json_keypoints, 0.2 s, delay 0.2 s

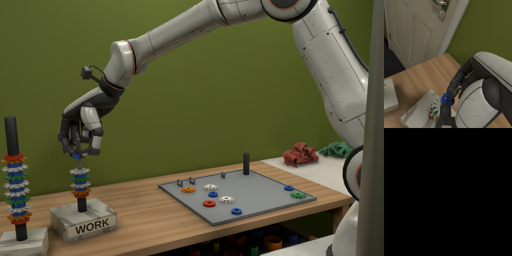R 604 443 191, -14 16 -98, 87 49 -4, 13, tips 25 41 155, 25 87 157, 9 63 94, -14 60 83, -30 58 75. Base. Camera -384 588 448, 89 -42 -19, -43 -90 -1
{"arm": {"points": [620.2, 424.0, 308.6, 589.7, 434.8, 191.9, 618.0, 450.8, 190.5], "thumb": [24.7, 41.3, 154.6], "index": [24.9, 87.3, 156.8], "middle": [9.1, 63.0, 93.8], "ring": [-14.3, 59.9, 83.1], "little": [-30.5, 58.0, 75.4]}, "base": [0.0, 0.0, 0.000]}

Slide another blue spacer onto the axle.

{"arm": {"points": [620.1, 423.4, 278.0, 595.1, 437.5, 161.1, 612.6, 447.3, 160.2], "thumb": [24.9, 44.5, 153.4], "index": [25.2, 84.1, 155.6], "middle": [9.1, 63.0, 93.9], "ring": [-14.4, 59.9, 82.9], "little": [-30.1, 58.0, 74.7]}, "base": [0.2, -0.2, 0.000]}
